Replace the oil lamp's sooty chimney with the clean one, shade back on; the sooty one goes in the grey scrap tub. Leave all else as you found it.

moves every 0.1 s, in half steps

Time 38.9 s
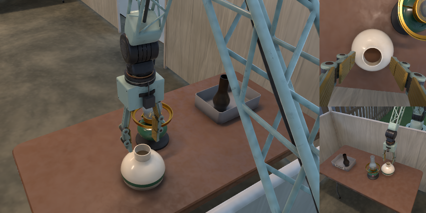C537 R487675439500600500586500552088e514492379

hold
R500512500
R500528500
R498546500
R498552500
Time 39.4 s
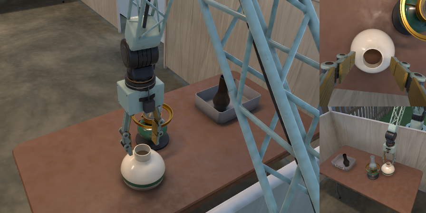C537 R487681439500600500586500552088e512496382

R500544500
R500530500
R500512498
hold
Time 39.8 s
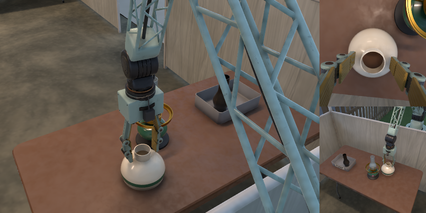C537 R487687438500600500586500552088e511500385

hold
hold
R500500500500500500460
hold
hold
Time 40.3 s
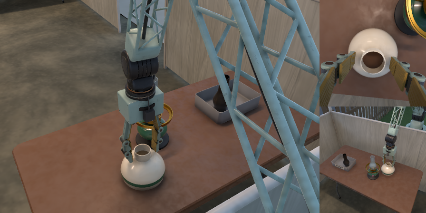C537 R487687438500600500586500552084e511500385

hold
hold
hold
hold
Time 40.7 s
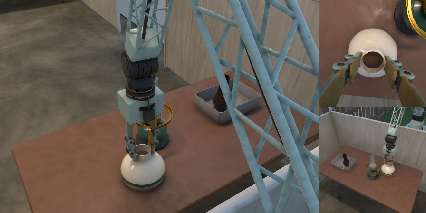C537 R487687438500600500586500552058e511500385

R500490500
R500476500
R500450500
R500426502
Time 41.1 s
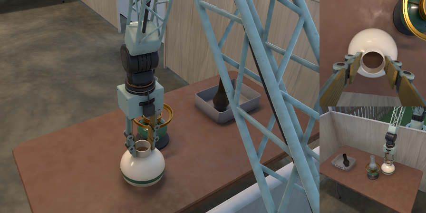C537 R487680438500600500586500552057e512497383

R502404502
R502392504
R501386506
R501386508
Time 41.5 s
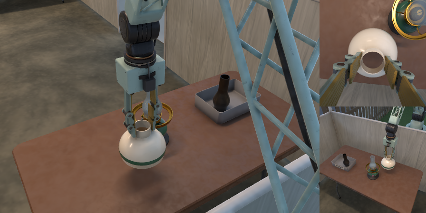C537 R487658439500600500586500552057e518484371

R501388512
R501386516
R502386520
R504390526
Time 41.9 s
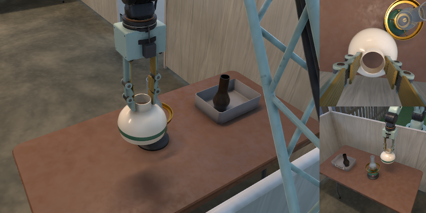C537 R488634443500600500586500552057e523475360

R505394533
R506396543
R509408557
R512424573
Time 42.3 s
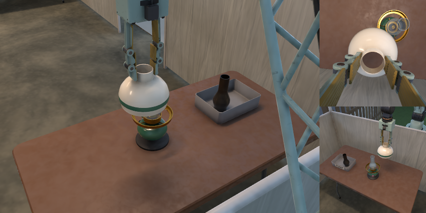C537 R489613453500600499586500552057e527471356

R514450590
R515478602
R515512606
R513536600
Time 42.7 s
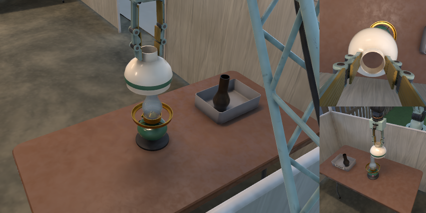C537 R492610473500600498586501552057e528480369

R513564583
R510584563
R507594539
R504586520
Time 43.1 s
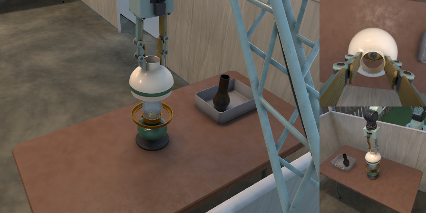C537 R494627485500600498586501552057e526492383

R503562508
R502540504
R500516500
hold
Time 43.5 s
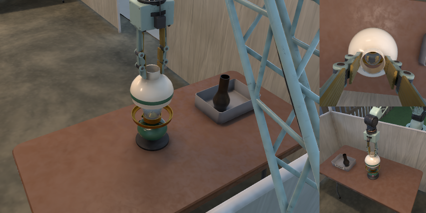C537 R494634485500600500586500552057e526495386

hold
hold
R500510502
R500524502498500500500
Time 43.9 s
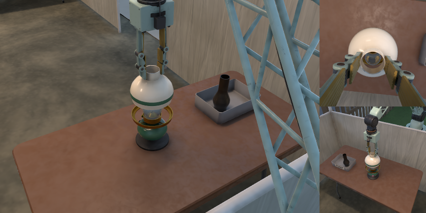C537 R494635485500600500586500552057e525495386

R500548502
R500564500498500500500
R500566500498500500500
R500556500
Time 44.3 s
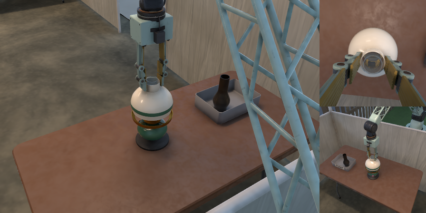C537 R494649486500600498586501552057e524501391

R500540500
R500526498
R500516498
R500514500
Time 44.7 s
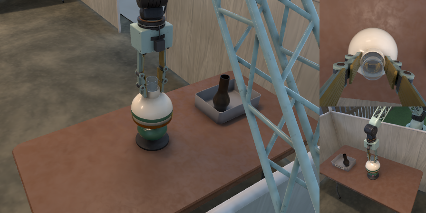C537 R494655486500600498586501552057e523504394

R500508500
hold
hold
R502502500500500500540
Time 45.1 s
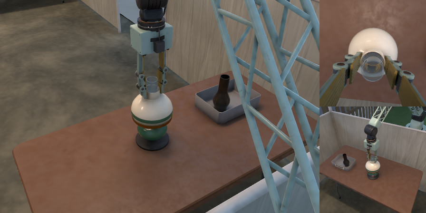C537 R494655486500600498586501552057e523504394

R502502500500500500540
R500502500500500500540
hold
hold
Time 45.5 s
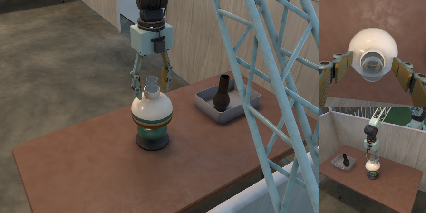C537 R494656486500600498586501552099e523504394

hold
R500492500
R500482500
R500460500
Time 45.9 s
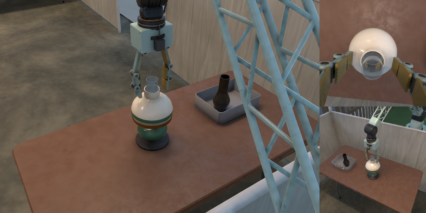C537 R494653486500600498586501552100e523504393

R500436500
R500410498500500500500
R502394496
R507394489500500500500
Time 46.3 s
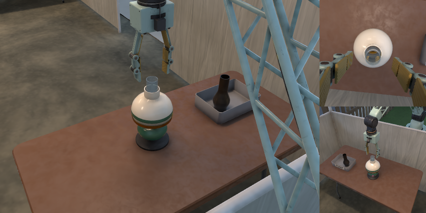C537 R494636485500600499586500552100e525496387

R517398471500500500500
R528412454
R535430445500500500500
R531454451
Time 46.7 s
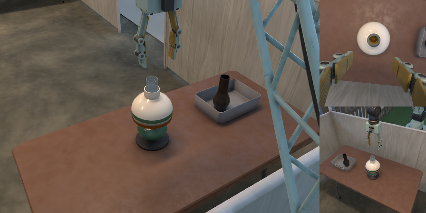C537 R500618477500600501586500552100e531483374

R521472462
R512488479
hold
hold
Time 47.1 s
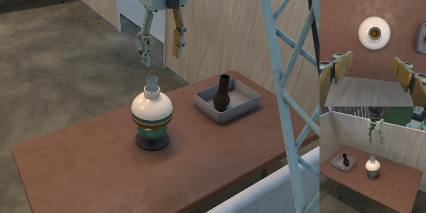C537 R503614472500600501586500552100e533478368

hold
hold
hold
hold
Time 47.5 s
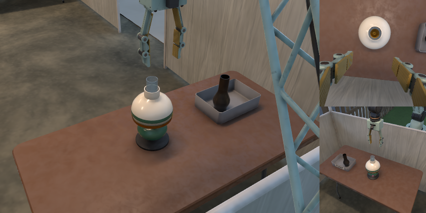C537 R503614472500600500586500552100e533479369

hold
hold
hold
hold
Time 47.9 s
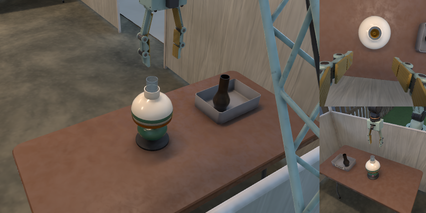C537 R503614472500600500586500552100e533479369

hold
hold
hold
hold
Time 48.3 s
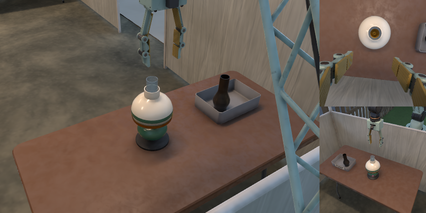C537 R503614472500600500586500552100e533479369

done
